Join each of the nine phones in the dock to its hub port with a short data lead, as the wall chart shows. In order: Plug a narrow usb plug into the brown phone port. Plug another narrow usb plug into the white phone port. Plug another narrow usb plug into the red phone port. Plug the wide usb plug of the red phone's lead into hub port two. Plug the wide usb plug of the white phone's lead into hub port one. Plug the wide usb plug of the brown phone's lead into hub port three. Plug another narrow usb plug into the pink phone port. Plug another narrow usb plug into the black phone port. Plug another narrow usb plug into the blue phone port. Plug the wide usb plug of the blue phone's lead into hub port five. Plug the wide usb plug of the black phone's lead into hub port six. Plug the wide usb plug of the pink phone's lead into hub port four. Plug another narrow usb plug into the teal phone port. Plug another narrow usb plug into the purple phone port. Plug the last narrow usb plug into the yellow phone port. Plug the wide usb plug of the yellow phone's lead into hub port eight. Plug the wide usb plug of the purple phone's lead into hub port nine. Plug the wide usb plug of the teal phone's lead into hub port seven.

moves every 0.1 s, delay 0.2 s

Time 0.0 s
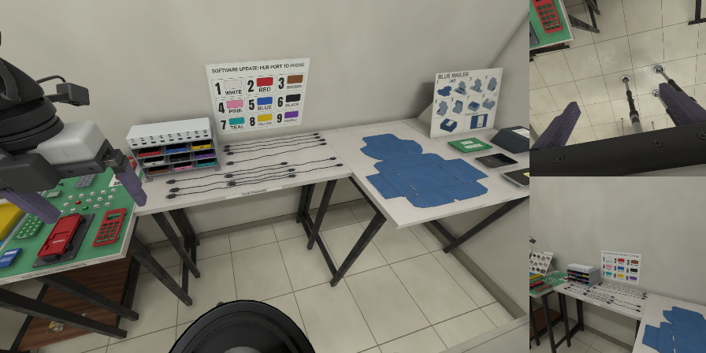C544 R435561294500600500597500526110e416544216 E485544

hold
B503498500
B510491500
B520482500
B529473500
B536467500
B540464500
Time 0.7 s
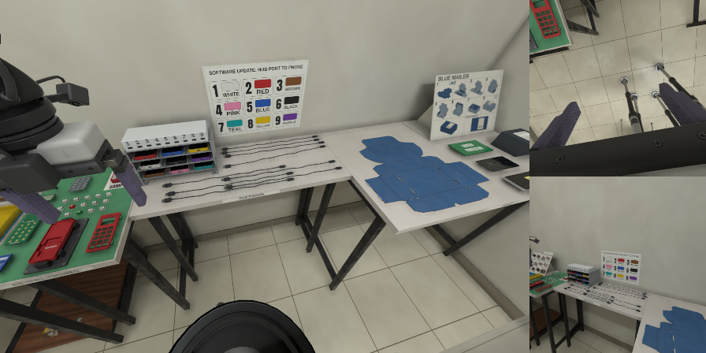C544 R435561294500600500597500526110e415544215 E485544

B542463500
B541464500
B537467500
B530473500
B521480500
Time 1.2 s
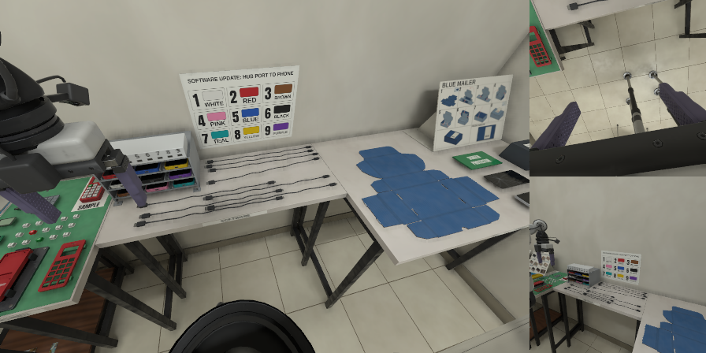C544 R435562294500600500597500526110e414543213 E485544

B511489500
hold
hold
hold
hold
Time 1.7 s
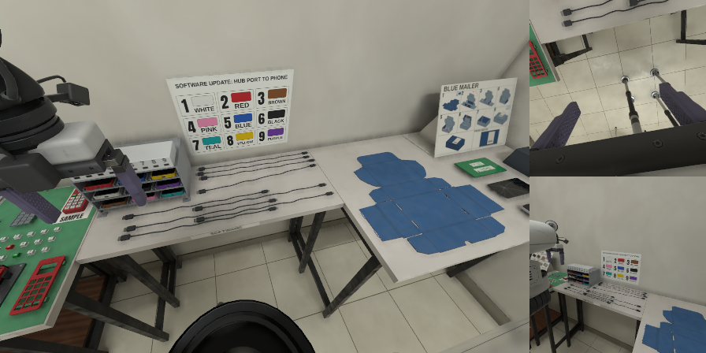C544 R435561294500600499597500526110e416543216 E485544

hold
hold
hold
R500498500
R500492500e500492500
R500484500e500483500
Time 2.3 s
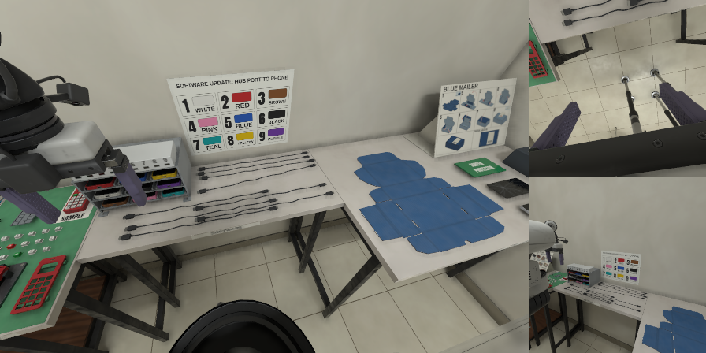C544 R435561294500600500597500526110e416544216 E485544

R500476500e500477500
R500473500e501475501
R500474500e501476501
R500478500e500479501
R500480500e500480500
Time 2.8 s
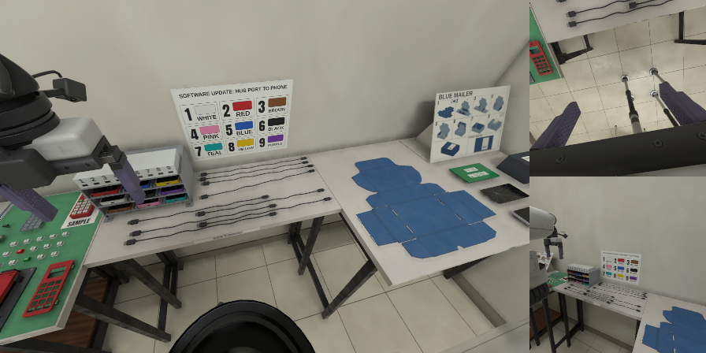C544 R435560294500600500597500526110e416544216 E485544

R500481500e500480500
R500484500e499482499
Re499488499
hold
hold
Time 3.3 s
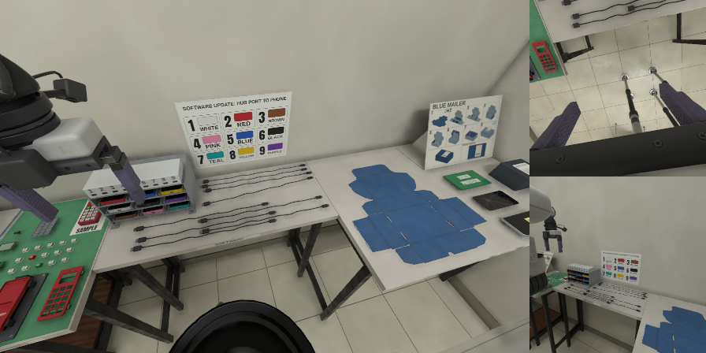C544 R435561294500600500597500526110e416544216 E485544

R500499500
hold
E501500
E515505
E538512
